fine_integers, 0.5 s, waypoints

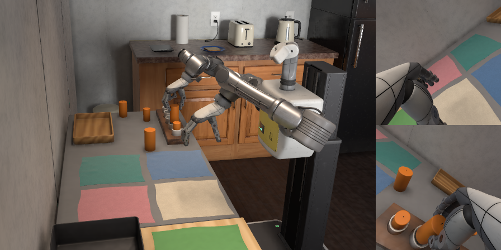R 484 -310 141, -1 0 -100, 100 -5 -1, 37, tips 14 23 134, 26 76 135, 6 77 135, -12 47 60. L 493 259 223, 0 0 -100, -100 0 0, 104, tips 9 10 133, 25 -112 135, 7 -113 135, -11 -113 131. Base. Camera 862 1627 853, -21 -90 -38, -98 22 3
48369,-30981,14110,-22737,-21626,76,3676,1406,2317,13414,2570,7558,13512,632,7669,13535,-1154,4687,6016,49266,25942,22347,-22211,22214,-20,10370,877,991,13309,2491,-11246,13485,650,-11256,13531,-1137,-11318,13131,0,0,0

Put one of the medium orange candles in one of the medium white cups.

48461,-31072,13295,-22735,-21627,74,2231,1510,3834,13107,2478,6830,13345,679,6841,13251,-1158,4694,6019,49219,25957,22350,-22222,22228,61,10370,877,991,13309,2492,-11246,13485,650,-11256,13531,-1137,-11318,13131,-4,0,-3
